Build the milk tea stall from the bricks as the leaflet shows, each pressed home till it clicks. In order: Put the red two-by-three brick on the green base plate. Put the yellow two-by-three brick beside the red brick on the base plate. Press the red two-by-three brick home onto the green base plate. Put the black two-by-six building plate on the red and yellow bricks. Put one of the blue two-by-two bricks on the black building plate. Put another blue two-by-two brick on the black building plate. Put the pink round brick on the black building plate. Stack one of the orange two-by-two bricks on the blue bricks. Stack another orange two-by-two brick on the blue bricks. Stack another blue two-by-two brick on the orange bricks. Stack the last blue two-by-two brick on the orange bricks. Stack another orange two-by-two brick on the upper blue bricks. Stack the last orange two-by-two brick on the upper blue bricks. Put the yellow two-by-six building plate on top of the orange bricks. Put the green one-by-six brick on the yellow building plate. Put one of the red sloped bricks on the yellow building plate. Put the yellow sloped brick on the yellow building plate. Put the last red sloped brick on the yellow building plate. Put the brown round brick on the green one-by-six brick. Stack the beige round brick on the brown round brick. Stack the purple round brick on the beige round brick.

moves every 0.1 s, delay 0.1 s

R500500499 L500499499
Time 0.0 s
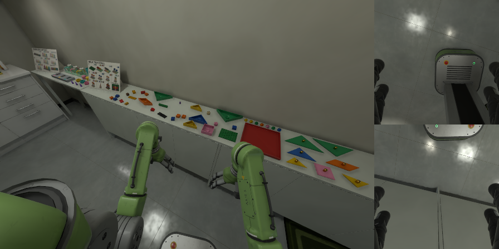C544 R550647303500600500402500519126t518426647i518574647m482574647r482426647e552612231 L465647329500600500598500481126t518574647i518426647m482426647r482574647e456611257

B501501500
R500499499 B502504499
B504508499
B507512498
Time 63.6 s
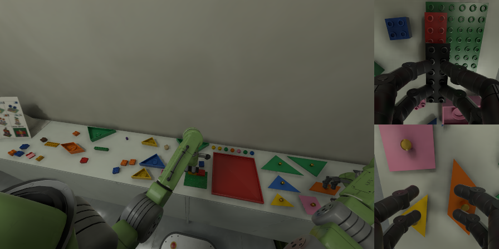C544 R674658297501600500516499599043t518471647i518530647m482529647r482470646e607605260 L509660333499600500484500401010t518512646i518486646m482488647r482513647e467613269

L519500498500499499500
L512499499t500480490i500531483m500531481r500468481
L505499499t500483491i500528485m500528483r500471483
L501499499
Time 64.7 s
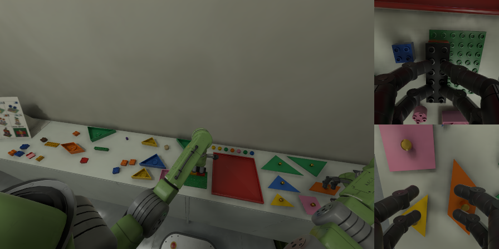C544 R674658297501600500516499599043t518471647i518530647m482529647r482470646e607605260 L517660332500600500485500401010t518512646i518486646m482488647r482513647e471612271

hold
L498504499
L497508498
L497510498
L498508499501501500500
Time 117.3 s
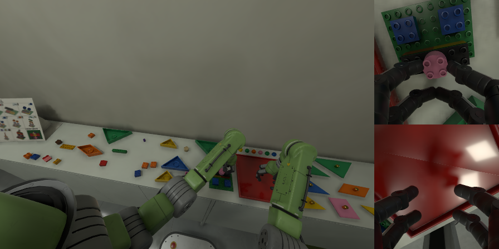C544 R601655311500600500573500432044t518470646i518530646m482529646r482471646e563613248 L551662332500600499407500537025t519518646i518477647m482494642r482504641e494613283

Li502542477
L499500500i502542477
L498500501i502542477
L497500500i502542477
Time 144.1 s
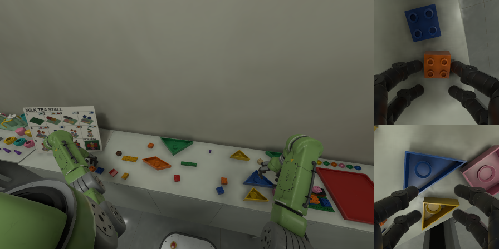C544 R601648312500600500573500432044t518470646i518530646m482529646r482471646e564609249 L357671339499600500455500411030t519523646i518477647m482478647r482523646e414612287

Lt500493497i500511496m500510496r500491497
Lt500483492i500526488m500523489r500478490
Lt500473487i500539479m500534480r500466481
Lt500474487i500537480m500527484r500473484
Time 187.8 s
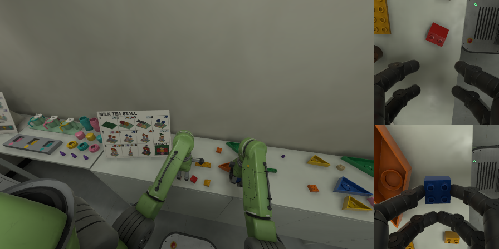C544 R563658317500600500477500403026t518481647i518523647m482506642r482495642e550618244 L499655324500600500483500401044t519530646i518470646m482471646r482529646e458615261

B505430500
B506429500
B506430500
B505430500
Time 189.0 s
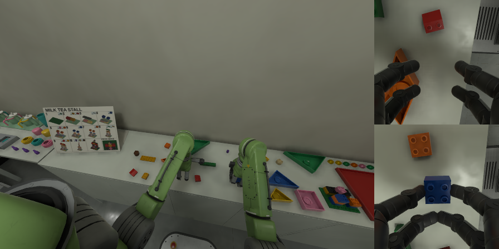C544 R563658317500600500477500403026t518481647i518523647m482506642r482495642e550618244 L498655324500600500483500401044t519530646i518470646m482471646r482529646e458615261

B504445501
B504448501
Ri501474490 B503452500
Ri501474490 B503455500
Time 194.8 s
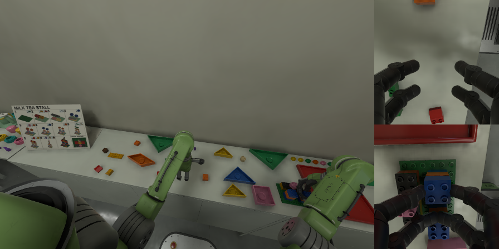C544 R641660298500600500482500402025t518481647i518522646m482506642r482496642e581613252 L499655324500600500483500401044t519530646i518470646m482471646r482529646e461616260

R499500497i503458477
R501500498i503458477
Ri503458477
R500501500i503458477
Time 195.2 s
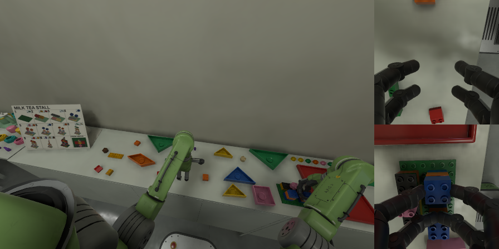C544 R641660297500600500482500402025t518481647i518522646m482506642r482496642e581613252 L499655324500600500483500401044t519530646i518470646m482471646r482529646e462616260

R499502500i503458477
R498504500i503458477
R498506500i503458477
R498507499i503458477
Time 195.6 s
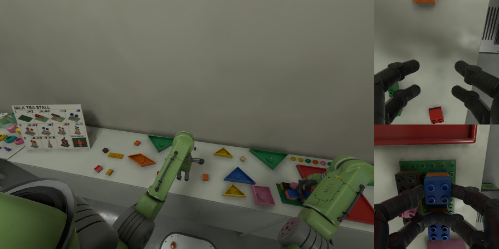C544 R641660297501600500482500402025t518482647i518522646m482506642r482496642e581614252 L499655324500600500483500401044t519530646i518470646m482471646r482529646e462616261

R499509499i503458477
R499509499i503458477
R498510499i503458477
Ri503458477
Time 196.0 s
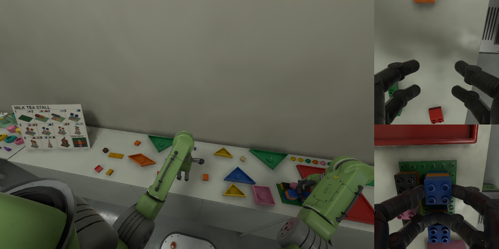C544 R642661298501600500482501402025t518482646i518522646m482506642r482496642e581615252 L499655324500600500483500401044t519530646i518470646m482471646r482529646e462616261

hold
hold
R499504499t500521491i500469487m500482490r500518490 L493500506
R499499499t500506498i500490498m500494498r500506498 L483500513
Rt500499500i500500501m500501500r500499500 L471499522
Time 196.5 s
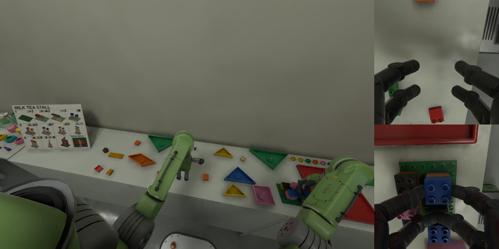C544 R642661298502600500482501402025t518482646i518523646m482506642r482496642e581615252 L498655325500600500483500401044t519530646i518470646m482471646r482529646e462616261

R498500499t500499500i500501500m500501500r500499500 L463498527
Rt500498500i500501500m500501500r500499500 L458499529
Rt500498500i500501500m500502500r500498500 L459500528
R499499500t500494500i500505500m500509501r500491501 L466499523
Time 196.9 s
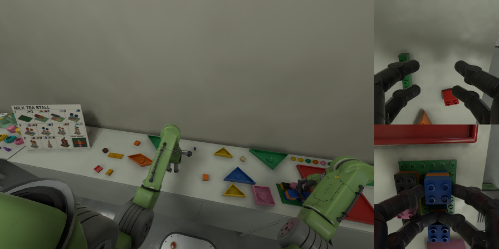C544 R641661297500600500482500402030t518479647i518525647m482508643r482493643e580614252 L483655336500600499483499401044t519530646i518470646m482471646r482529646e460616266

Rt500490500i500510500m500517503r500482503 L476499516
R500495499t500493500i500508500m500517503r500482503 L487499508
R500491498t500497500i500503500m500513503r500486503
R499486499i500499499m500507501r500492501
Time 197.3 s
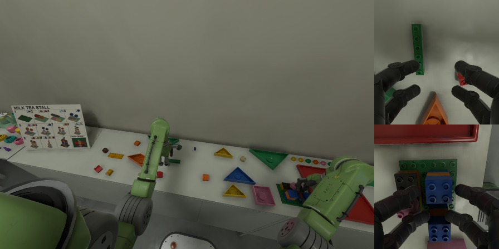C544 R641660297500600500482500402046t518471647i518532647m482521645r482480645e581614251 L473655343500600499483499401044t519530646i518470646m482471646r482529646e459616271

R496484500i500496500r500496501
R481484506500499500500m500502500
R465487512r500499500 L499500500
R452487517r500499500
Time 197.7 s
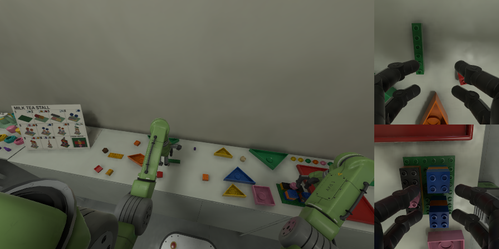C544 R638654298500600500482500402044t518471647i518530647m482528646r482472647e579611252 L473655343500600500483500401044t519530646i518470646m482471646r482529646e459616271

R447487519500499500500
R445487519
R445487519500499501500
R446486520
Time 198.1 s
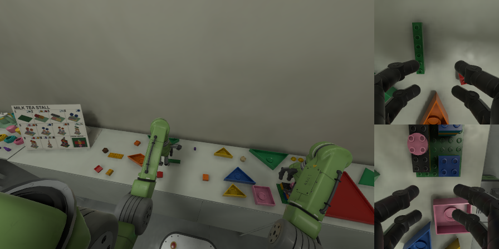C544 R617649306501600500484501401043t518471647i518529647m482528646r482471646e569610250 L473655343500600500483500401044t519530646i518470646m482471646r482529646e459616271

R445487520499499501500
R444490519e486498503
R443493517500499501500
R443499515 Le500495498
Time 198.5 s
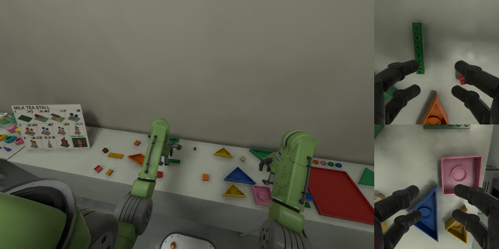C544 R594644315501600500485500401043t518471647i518529647m482528646r482471646e562608250 L473655343500600500483500401044t519530646i518470646m482471646r482529646e459616271

R443504512500499501500
R443512509500498501500
R443517507
R444518506e488514501
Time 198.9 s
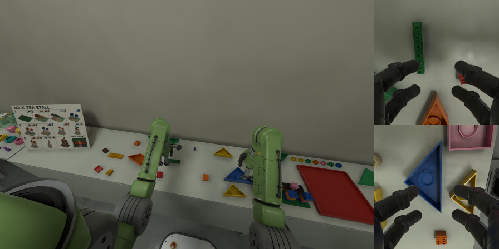C544 R570646321501600500487500401043t518471647i518529647m482528646r482471646e556611250 L473655343500600500483500401044t519530646i518470646m482471646r482529646e459615271

R444518506500499501500e488509501
R444519505e488506502
R445519505501499501500e488505503
R450517505
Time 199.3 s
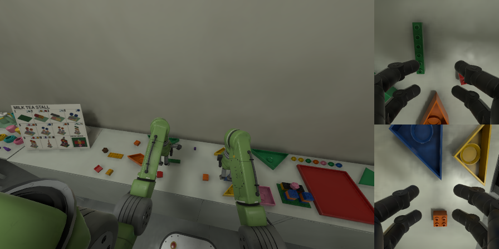C544 R547653324501600499488499401043t518471647i518529647m482528646r482471646e551615251 L473655343500600500483500401044t519530646i518470646m482471646r482529646e459614271

R456514504
R465511503501499501500
R474509502
R483506502
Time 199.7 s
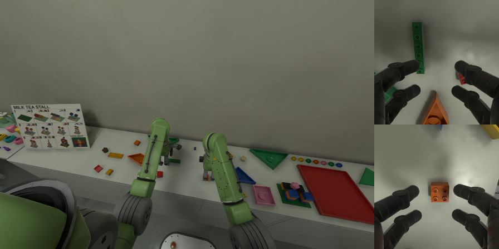C544 R528659326501600500489500401043t518471647i518529647m482528646r482471646e546618254 L473655343500600500483500401044t519530646i518470646m482471646r482529646e459614271

R489503501
hold
R499500499
hold
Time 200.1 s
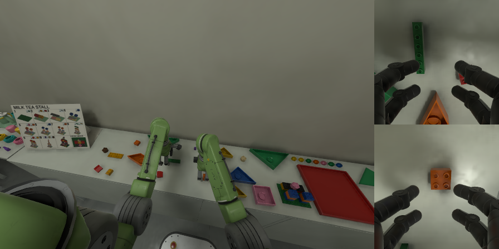C544 R523661327500600500489500401043t518471647i518529647m482528646r482471646e544619255 L473655343500600500483500401044t519530646i518470646m482471646r482529646e459614271

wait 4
R501500499 L501499499
hold
hold
hold
R502505495500501500500
R503512493500502500500
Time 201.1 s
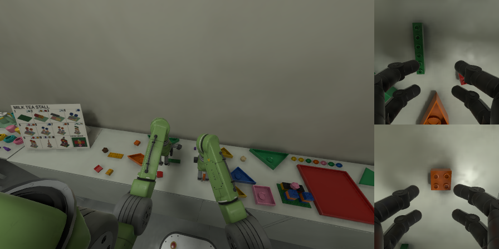C544 R523662327500600500489500401043t518471647i518529647m482528646r482471646e544619255 L473654343500600500483500401044t519530646i518470646m482471646r482529646e459614271

R502515494500502500500
R501514497
R500511499
R500509499
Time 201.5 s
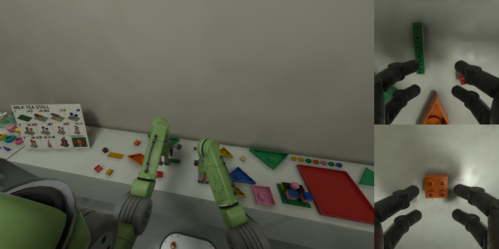C544 R524667325500600500487500401043t518471647i518529647m482528646r482471646e545623253 L473654343500600500483500401044t519530646i518470646m482471646r482529646e459614271

R500506499
R500504499
hold
hold
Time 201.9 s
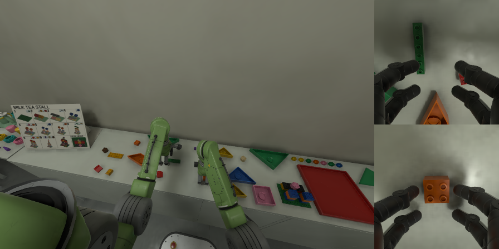C544 R524670325500600500487500401043t518471647i518529647m482528646r482471646e545624252 L473654343500600500483500401044t519530646i518470646m482471646r482529646e459614271

hold
Rt500506500i500494500m500495500r500505500
Rt500512500i500488500m500489500r500511500
Rt500513500i500487500m500488500r500512500
Rt500503499i500495499m500496499r500504499
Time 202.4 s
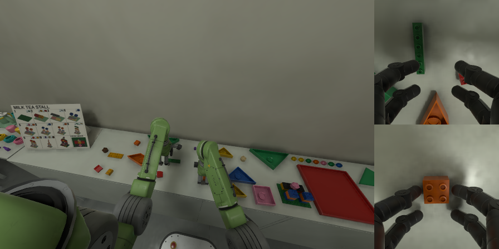C544 R524671325500600500487500401033t518476647i518525647m482525646r482475647e545624252 L473654343500600500483500401044t519530646i518470646m482471646r482529646e459614271

Rt500512495i500481493m500485494r500515494
Rt500522489i500468483m500474486r500526486
Rt500527486i500462479m500469482r500532482
Rt500527487m500479488r500522488
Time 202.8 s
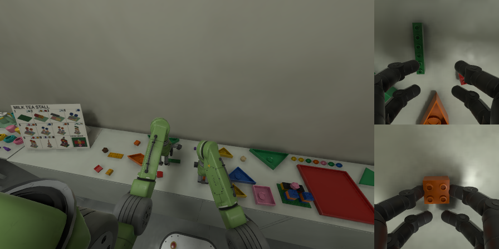C544 R524671325500600500487500401026t518479646i518521647m482508641r482492642e545624252 L473654343500600500483500401044t519530646i518470646m482471646r482529646e459614271

Rt500529486i500460479m500479489r500521489
hold
R501498499
R501496499
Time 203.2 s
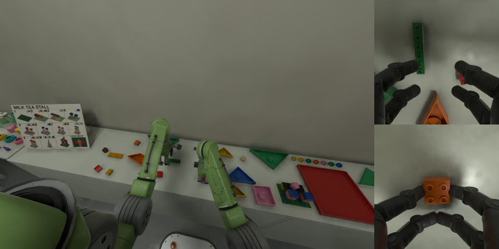C544 R524670325500600500487500401025t518480646i518521646m482505641r482495641e545624252 L473654343500600500483500401044t519530646i518470646m482471646r482529646e459614271

R500491499
R500486499
R500481499
R500477499
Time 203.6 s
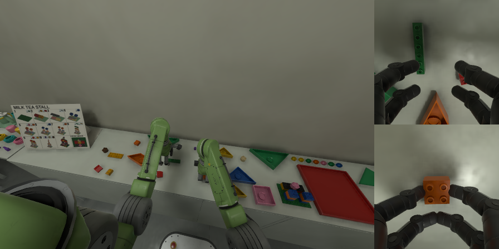C544 R524666325500600500487500401025t518480646i518521646m482505641r482495641e545623253 L473654343500600500483500401044t519530646i518470646m482471646r482529646e459614271

R500478499
R501483499
R501489499
hold
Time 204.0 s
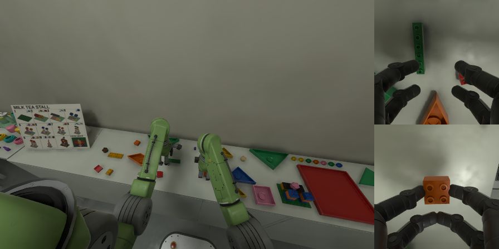C544 R524658325500600500487500401025t518480646i518521646m482505641r482495641e545618254 L473654343500600500483500401044t519530646i518470646m482471646r482529646e459614271

hold
hold
R510498498
R521496497
R534494495
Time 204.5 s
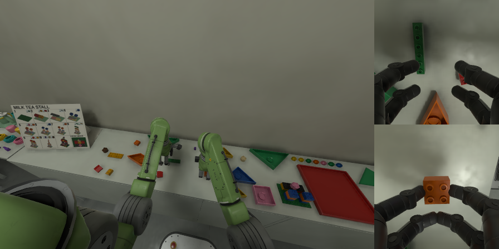C544 R525657325500600500487500401025t518480646i518521646m482505641r482495641e545617253 L473654343500600500483500401044t519530646i518470646m482471646r482529646e459614271

R544493494499501500500
R552492493
R557491493500501500500
R559491493
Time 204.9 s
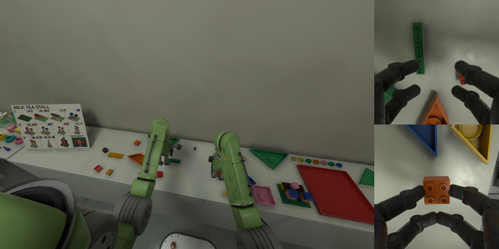C544 R543655323499600500486500401025t518480646i518521646m482505641r482495641e550615250 L473654343500600500483500401044t519530646i518470646m482471646r482529646e459614271

R560491493
R560492493e512494500
R560492492500501499500e513497503
R559493489e513497505
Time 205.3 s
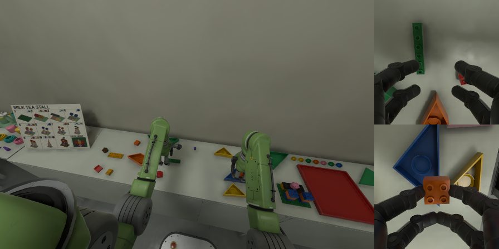C544 R568651320499600500486500401025t518480646i518521646m482505641r482495641e555612247 L473654343500600500483500401044t519530646i518470646m482471646r482529646e459614271

R559494487e514496504
R559496484e515498504
R558498481500501499500e516499504
R557500479e517499503
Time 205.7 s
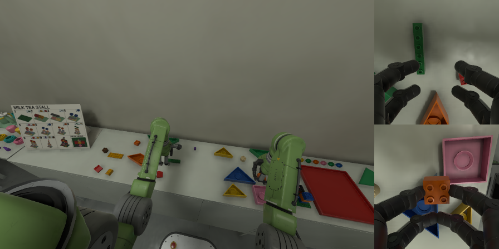C544 R593649315498600500485500401025t518480646i518521646m482505641r482495641e561611249 L473655343500600500483500401044t519530646i518470646m482471646r482529646e459614271

R557500479
R557500479499501498500 L500500499
R556500479
R551501480
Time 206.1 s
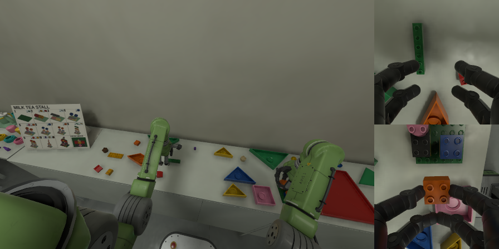C544 R617649306499600500483500401025t518480646i518521646m482505641r482495641e569609250 L473654343500600500483500401044t519530646i518470646m482471646r482529646e459614271

R545500483
R535499486
R526499489500501499500
R517499493
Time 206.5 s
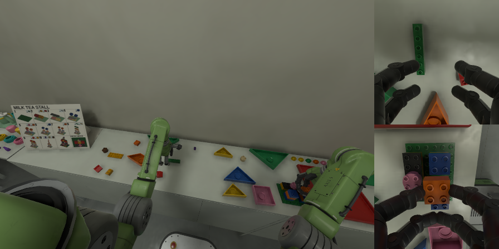C544 R636650299499600499483499401025t518480646i518521646m482505641r482495641e579607252 L473655343500600500483500401044t519530646i518470646m482471646r482529646e459614271

R511499495
hold
hold
hold
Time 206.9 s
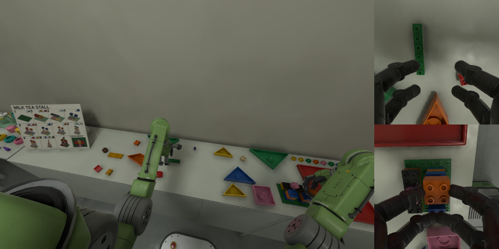C544 R641650296499600499482499402025t518480646i518521646m482505641r482495641e582607252 L473655343500600500483500401044t519530646i518470646m482471646r482529646e459614271

hold
hold
R498499500
hold
hold
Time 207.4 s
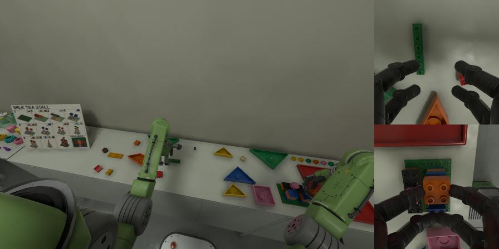C544 R641650297500600499482499402025t518480646i518521646m482505641r482495641e582607252 L473655343500600500483500401044t519530646i518470646m482471646r482529646e459614271

hold
R498503499501499500500
R498507499
R499509499501500500500
R500508499
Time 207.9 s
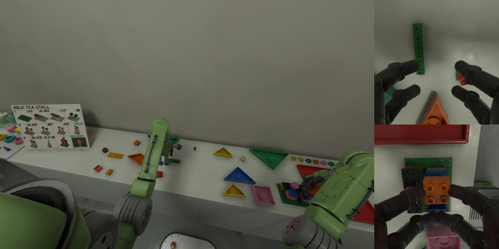C544 R641651297499600500483500401025t518480646i518521646m482505641r482495641e581608252 L473655343500600500483500401044t519530646i518470646m482471646r482529646e459614271

R499506499
R499502499
R499500500
R499500501t500528487i500459478
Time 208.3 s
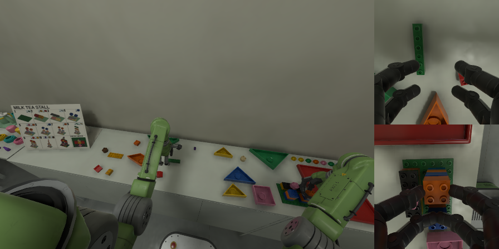C544 R641654297500600501482501402025t518480646i518521646m482505641r482495641e581610251 L473655343500600500483500401044t519530646i518470646m482471646r482529646e459614271

R498500500
R497500498
R498500497
R500500497
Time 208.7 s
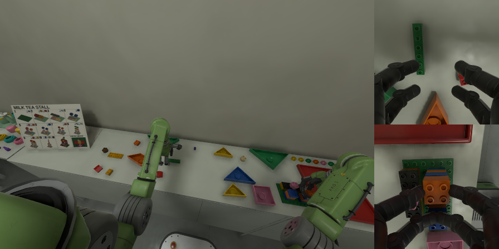C544 R640654297500600501482501402025t518480646i518521646m482505641r482495641e581610251 L473655343500600500483500401044t519530646i518470646m482471646r482529646e459614271

R501500498
R502500499
R501501500
R499502500
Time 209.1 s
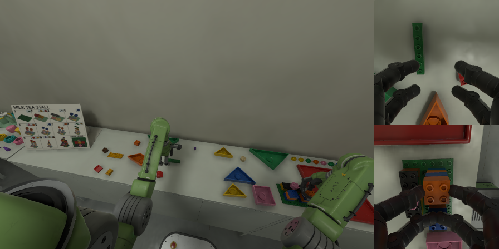C544 R641654296500600501482501402025t518480646i518521646m482505641r482495641e581610252 L473655343500600500483500401044t519530646i518470646m482471646r482529646e459614271

R498503500
R498505500
R498507500
R498509500
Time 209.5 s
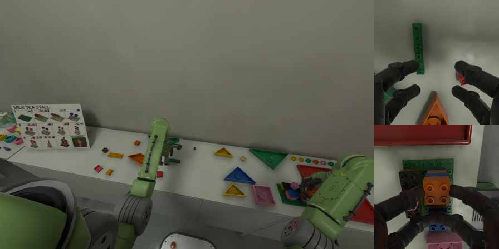C544 R641654297500600501482501402025t518480646i518521646m482505641r482495641e581611252 L473655344500600500483500401044t519530646i518470646m482471646r482529646e459614271

R499509500
R498510499
hold
hold
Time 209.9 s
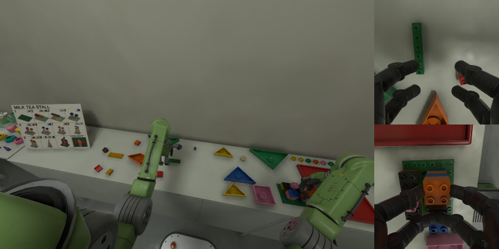C544 R642655297501600501482501402025t518481646i518521646m482505641r482495641e582611252 L473655344500600500483500401044t519530646i518470646m482471646r482529646e460614272

R499510500
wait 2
R498504499t500522491i500468486m500484491r500516491 L492500505500496500500t500499500
R498499499t500508498i500488497m500494498r500506498 L482501512500491500500
R499499500t500500499i500501500m500501500r500499500 L471503520500484500500
